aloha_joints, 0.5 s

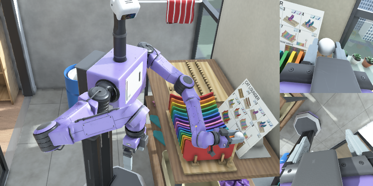R joints 80 101 129 122 -13 -147 85, 326 -429 420, 0 0 -100, 0 -100 0, 94. L joints 68 -3 86 55 -146 -122 149, 673 62 242, 77 62 -11, 63 -78 1, 41. Torso joints 831. Base. Camera 618 -1103 1244, -31 75 -59, 91 41 4
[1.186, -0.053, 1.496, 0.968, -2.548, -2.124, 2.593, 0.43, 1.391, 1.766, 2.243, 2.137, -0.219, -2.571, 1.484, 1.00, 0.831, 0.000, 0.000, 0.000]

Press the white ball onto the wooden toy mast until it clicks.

[1.190, -0.046, 1.502, 0.981, -2.535, -2.124, 2.589, 0.34, 1.390, 1.765, 2.246, 2.135, -0.216, -2.574, 1.487, 1.00, 0.831, 0.000, 0.000, 0.000]
